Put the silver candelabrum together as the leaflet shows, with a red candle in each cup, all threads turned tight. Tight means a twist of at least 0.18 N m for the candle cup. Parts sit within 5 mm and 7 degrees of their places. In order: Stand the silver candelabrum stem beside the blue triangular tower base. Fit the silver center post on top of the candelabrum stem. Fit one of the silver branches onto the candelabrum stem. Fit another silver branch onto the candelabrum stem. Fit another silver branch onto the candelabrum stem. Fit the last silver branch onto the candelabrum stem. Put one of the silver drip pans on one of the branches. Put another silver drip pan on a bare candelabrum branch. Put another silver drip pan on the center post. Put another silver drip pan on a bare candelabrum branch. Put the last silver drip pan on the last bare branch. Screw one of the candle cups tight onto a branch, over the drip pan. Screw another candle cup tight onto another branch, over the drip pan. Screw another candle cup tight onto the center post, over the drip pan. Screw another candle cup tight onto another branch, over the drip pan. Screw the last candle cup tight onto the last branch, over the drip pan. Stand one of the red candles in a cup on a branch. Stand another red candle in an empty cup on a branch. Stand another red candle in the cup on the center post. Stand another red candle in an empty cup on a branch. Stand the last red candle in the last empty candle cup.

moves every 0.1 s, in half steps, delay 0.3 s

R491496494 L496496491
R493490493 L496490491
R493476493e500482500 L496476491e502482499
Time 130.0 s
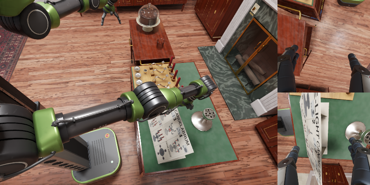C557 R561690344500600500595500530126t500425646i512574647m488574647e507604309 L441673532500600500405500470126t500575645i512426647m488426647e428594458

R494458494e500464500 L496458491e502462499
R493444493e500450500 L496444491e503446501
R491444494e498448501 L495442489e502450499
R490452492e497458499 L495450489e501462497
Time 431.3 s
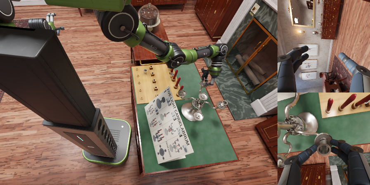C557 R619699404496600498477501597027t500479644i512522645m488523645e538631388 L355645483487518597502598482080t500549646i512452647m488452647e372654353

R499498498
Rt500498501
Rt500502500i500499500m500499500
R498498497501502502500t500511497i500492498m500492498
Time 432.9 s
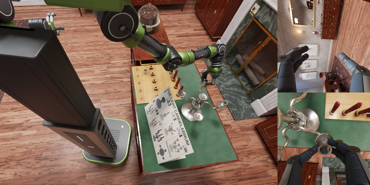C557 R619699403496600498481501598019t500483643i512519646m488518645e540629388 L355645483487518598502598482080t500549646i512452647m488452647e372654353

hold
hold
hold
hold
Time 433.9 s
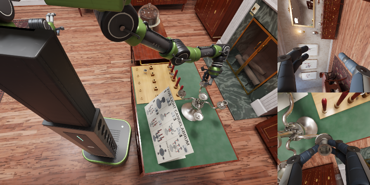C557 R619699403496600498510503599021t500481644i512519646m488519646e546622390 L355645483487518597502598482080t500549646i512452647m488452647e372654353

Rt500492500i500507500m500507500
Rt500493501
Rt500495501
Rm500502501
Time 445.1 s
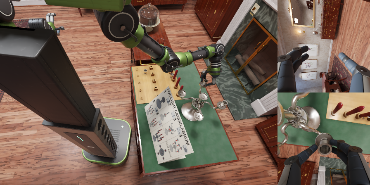C557 R619699404497600497464501593032t500475645i512524646m488524647e536633387 L355645483487518597502598482080t500549646i512452647m488452647e372654353

Rt500505499i500496499m500496499
Rt500515493i500488495m500488495
Rt500517492i500486495m500486494
R496498498502504499500m500487495
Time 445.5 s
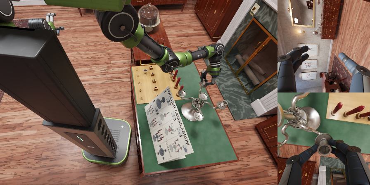C557 R619699404498600497465502594024t500479645i512521647m488519647e535633387 L355645483487518597502598482080t500549646i512452647m488452647e372654353

R496496498501526497500t500517493i500485495m500486495
R496496498499550498500
R496496498498568497500t500518493m500485495
R498496497498574497500i500484495
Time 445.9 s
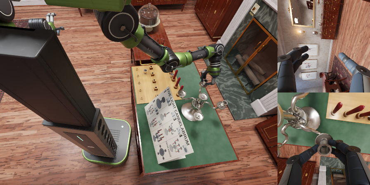C557 R619699404498600497468502595020t500481644i512519646m488518646e536633387 L355645483487518598502598482080t500549646i512452647m488452647e372654353

R498496497499554498500t500519492
R498496497498530501500t500520491i500483494m500484494
Rt500521491i500482493m500483493
R496496498500504500500
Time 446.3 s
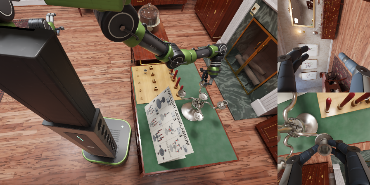C557 R619699404498600497505503600020t500481644i512519646m488517646e542626390 L355645483487518598502598482080t500549646i512452647m488452647e372654353

Rt500522490i500481493
hold
Rt500523490m500482493
Rt500512496i500490497m500491497
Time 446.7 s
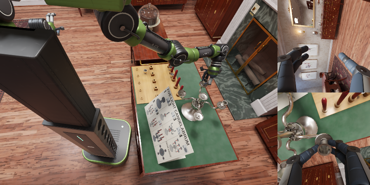C557 R618699404498600497510503599020t500481644i512519646m488517646e544624390 L355645483487518598502598482080t500549646i512452647m488452647e372654353

Rt500499500i500499500m500499500
Rt500498500i500501500m500501500
Rt500498500i500503500m500502500
R498498497t500497500i500504500m500504500
Rt500493500i500507500m500509500
Rt500494501m500510500
Rt500495501m500506500
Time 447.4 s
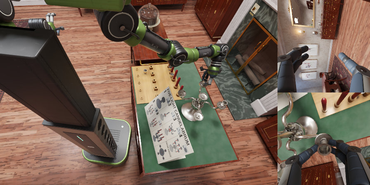C557 R618699404498600497510503599026t500478644i512522646m488520646e544624390 L355645483487518597502598482080t500549646i512452647m488452647e372654353

hold
hold
Rt500499500
hold
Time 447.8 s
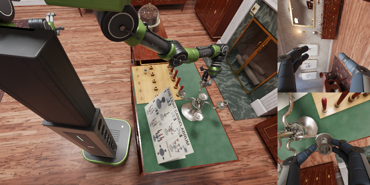C557 R618699404498600497510503599041t500471645i512528646m488528646e544624390 L355645483487518597502598482080t500549646i512452647m488452647e372654353

hold
R497498499500492500500t500503500i500498500m500498500
R497498499500478500500t500510498i500493499m500493499
R497498499501448502500t500501500i500499500m500499500
R499498498501418502500t500510497i500492498m500492498
R499498498502396503500t500499501i500501501m500501501
R499496498501392502500t500506498i500495499m500495499
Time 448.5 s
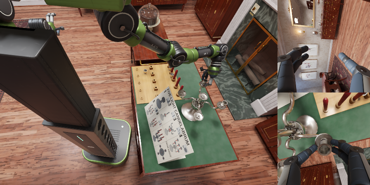C557 R619699404498600497499503600031t500476644i512524646m488524646e542627389 L355645483487518597502598482080t500549646i512452647m488452647e372654353

R499496498500420500500t500495502i500502501m500502501
R498496497t500496502
Rt500496502
Rt500499500
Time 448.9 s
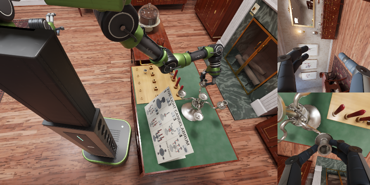C557 R619699404497600497446501584026t500479644i512522646m488522646e532636386 L355645483487518597502598482080t500549646i512452647m488452647e372654353

hold
hold
R494498499t500503500i500499500m500498500
R494496499502502499500t500510497i500493498m500493498
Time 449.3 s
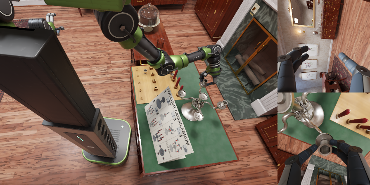C557 R619699404498600496440502580032t500475645i512524646m488524646e530637385 L355645483487518597502598482080t500549646i512452647m488452647e372654353

Rt500505500i500496500m500495500
Rt500503501i500496501m500496501
R497498499t500502500i500498500m500499500
Rt500513494i500490496m500491496
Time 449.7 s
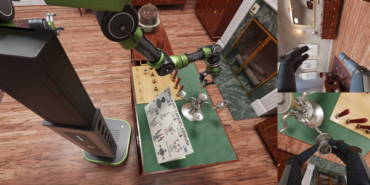C557 R619699404498600497440502580023t500480644i512520646m488520646e530638385 L355645483487518598502598482080t500549646i512452647m488452647e372654353

Rt500523489i500483493m500483493
R496498498499504498500t500524488i500482493m500482493
R496496498499526498500t500524489i500481493m500481493
R496496498499552498500t500524489
R496496498499574498500
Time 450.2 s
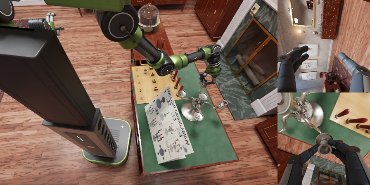C557 R619699404498600497441501580020t500482644i512519646m488518646e530638385 L355645483487518598502598482080t500549646i512452647m488452647e372654353

R496498498498584497500
R496496498498586497500
R498496497498582497500
R498496497499560498500
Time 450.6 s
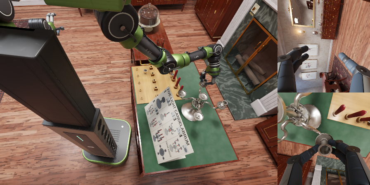C557 R618699404499600497466502594019t500483644i512519646m488518646e535633388 L355645483487518598502598482080t500549646i512452647m488452647e372654353

hold
hold
hold
hold
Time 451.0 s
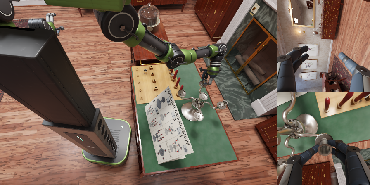C557 R618699404499600497507503600019t500483644i512519646m488518646e542626390 L355645483487518598502598482080t500549646i512452647m488452647e372654353

hold
Rt500512495i500490497m500490497
Rt500499500i500499500m500499500
Rt500499500i500501500m500501500
Rt500498500i500503500m500503500
Rt500497500i500504500m500504500
Rt500493500i500507500m500507500
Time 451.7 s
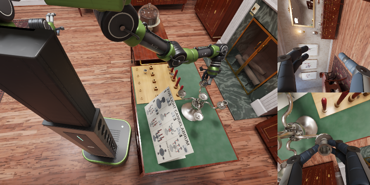C557 R618699404499600497510503599023t500480644i512520646m488520646e543625390 L355645483487518597502598482080t500549646i512452647m488452647e372654353

Rt500492501i500506500m500507500
hold
hold
hold
Rt500499500
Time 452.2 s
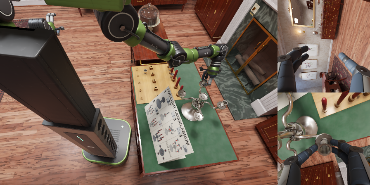C557 R618699404499600497510503599037t500473645i512527646m488527646e543625390 L355645483487518598502598482080t500549646i512452647m488452647e372654353

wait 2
R497496499500492500500t500502500i500499500m500499500
R497496499500478500500t500509498i500493499m500494499
R497498499501448502500t500504500i500496500m500496500
R497500499502418503500t500504500i500497500m500497500
R499498498502396503500t500512497i500491498m500490498
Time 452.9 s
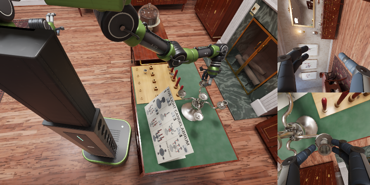C557 R618699404499600497508503600039t500472645i512527646m488528646e542626390 L355645483487518598502598482080t500549646i512452647m488452647e372654353

R499496498501392502500t500502500i500498500m500498500
R498496497500420500500t500496501i500502501m500502501
R499496498499456498500t500493502i500504502
Ri500503501
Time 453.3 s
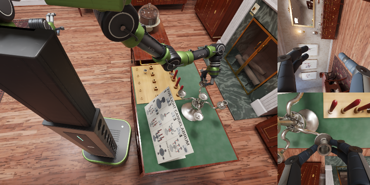C557 R618699404498600498463501593023t500480644i512521645m488520645e533635386 L355645483487518597502598482080t500549646i512452647m488452647e372654353

Rt500499500i500501500
hold
R496498498
hold
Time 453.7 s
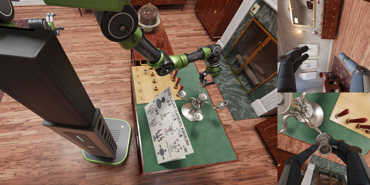C557 R619699404499600497440502580033t500474646i512524647m488524646e530638385 L355645483487518597502598482080t500549646i512452647m488452647e372654353

Rt500502500i500498500m500499500
R493498497499502498500t500511497i500491498m500492498
Rt500504500i500495500m500496500
R494498499499502498500t500503501i500496501m500496501
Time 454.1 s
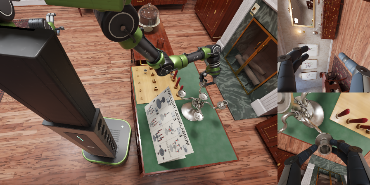C557 R618699404499600497440502580032t500475645i512524647m488524646e529638385 L355645483487518598502598482080t500549646i512452647m488452647e372654353

R496498498t500503499i500497499m500498500
Rt500515494i500489495m500490496
Rt500524488i500482492m500483493
Rt500524488i500481492m500482492
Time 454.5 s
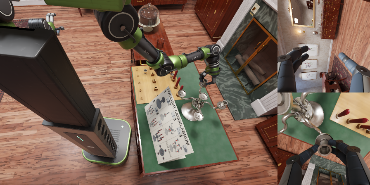C557 R618699404500600496441503580024t500479645i512520647m488520647e529638385 L355645483487518597502598482080t500549646i512452647m488452647e372654353

R499496498500504500500t500524489i500480493m500481493
R497496499499526498500
R496496498501552497500
R496496498501572497500t500523489i500480492
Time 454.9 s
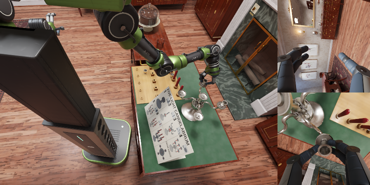C557 R618699404500600496441503581019t500482644i512518646m488518645e529638385 L355645483487518598502598482080t500549646i512452647m488452647e372654353

R498496497499582496500
R498496497498586497500
R498496497498582497500
R498496497499560498500
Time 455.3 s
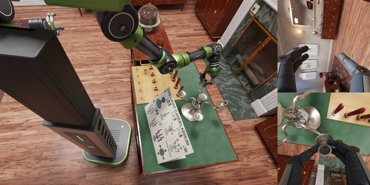C557 R618699404500600497472503596019t500482644i512518646m488518646e534633387 L355645483487518598502598482080t500549646i512452647m488452647e372654353

hold
hold
R496496498500504500500
hold
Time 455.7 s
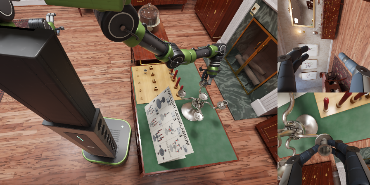C557 R618699404500600496509504600019t500482644i512518646m488518646e541627390 L355645483487518598502598482080t500549646i512452647m488452647e372654353

hold
Rt500512496i500490497m500490497
Rt500499500i500499500m500499500
Rt500499500i500501500m500501500
Rt500498500i500503500m500503500
Rt500497500i500504500m500503500
Rt500493500i500508500m500507500
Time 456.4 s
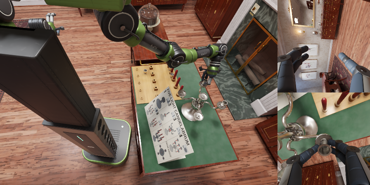C557 R618699404500600496511504599024t500480644i512520646m488520646e542626390 L355645483487518597502598482080t500549646i512452647m488452647e372654353

Rt500493501m500507500
hold
Rt500497501
hold
hold
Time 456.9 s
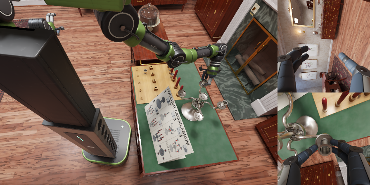C557 R618699404500600496511504599037t500473645i512527646m488527646e542626390 L355645483487518598502598482080t500549646i512452647m488452647e372654353

Rt500499500
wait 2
R499498498500492500500t500502500i500498500m500499500
R499498498500478500500t500510498i500493499m500493499
R499498498501448502500t500504500i500496500m500496500
R497498499501418504500t500504499i500496499m500497500
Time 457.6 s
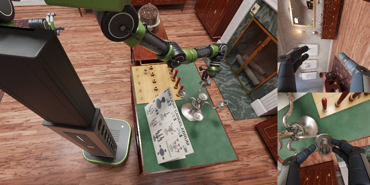C557 R618699404500600496510504599041t500471645i512528646m488528646e542626390 L355645483487518598502598482080t500549646i512452647m488452647e372654353

R497496499501396504500t500512496i500490497m500491498
R497496499499392503500t500498501i500500501m500500501
R498496497498420501500
Rt500494502i500505501
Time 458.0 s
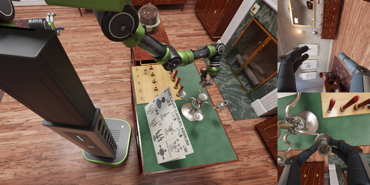C557 R618699404499600497471503596026t500479644i512521645m488522646e535633388 L355645483487518597502598482080t500549646i512452647m488452647e372654353

Ri500502500
Rt500499500
hold
hold
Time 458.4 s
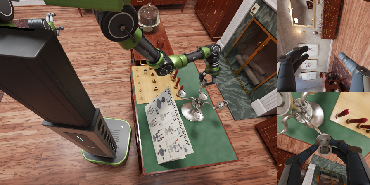C557 R618699404499600496440503580033t500475646i512524646m488524647e529638385 L355645483487518597502598482080t500549646i512452647m488452647e372654353

R497498499501500497500t500503499i500498499m500497499
R497498499501502497500t500510497i500493498m500492498
Rt500505500i500496500m500495500
Ri500497501m500496501
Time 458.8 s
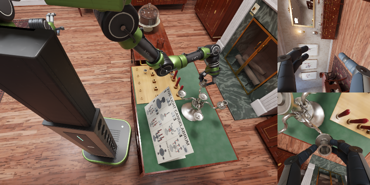C557 R618699404500600496440503580032t500475645i512524646m488523647e529638385 L355645483487518598502598482080t500549646i512452647m488452647e372654353

Rt500502499i500499500m500498499
Rt500513495i500491497m500490496
Rt500523490i500484494m500482493
R499498498502504499500t500524488i500482493m500481492
R499498498501526497500t500524489i500481493m500480492
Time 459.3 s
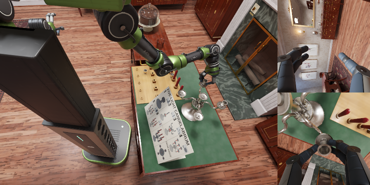C557 R618699404501600496441504580023t500480644i512519646m488519646e529639385 L355645483487518597502598482080t500549646i512452647m488452647e372654353

R497496499501552497500
R497496499501572497500m500479492
R497496499501582497500
R496496498499588496500
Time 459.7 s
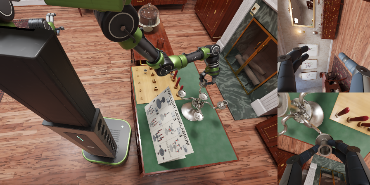C557 R618699404501600496451504587020t500482643i512518645m488519646e530637386 L355645483487518598502598482080t500549646i512452647m488452647e372654353

R496496498499584496500
R498494497501560497500
R498494497500534500500
hold
